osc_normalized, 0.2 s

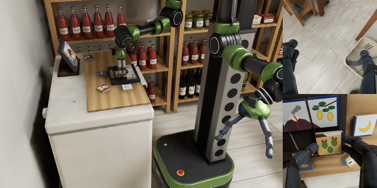R 459 -103 916, 8 7 -99, 6 100 7, 48, tips 0 -33 145, 12 33 147, -12 33 147. L 242 653 1012, 55 50 -67, 58 -81 -13, 126, tips 0 75 145, 12 -74 147, -12 -74 147. Base. Camera 684 1091 1536, -23 -81 -53, -96 28 -1

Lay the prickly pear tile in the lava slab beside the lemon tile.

[0.003, -0.003, -0.003, 0.000, 0.000, 0.000, 0.47, 0.000, 0.000, 0.000, 0.000, 0.000, 0.000, 0.000, 0.000, 0.000, 0.000, 0.000, 0.000, 0.000, 0.000, 0.000, -1.00, 0.000, 0.000, 0.000, 0.000, 0.000, 0.000, 0.000, 0.000, 0.000, 0.000, 0.000, 0.000]
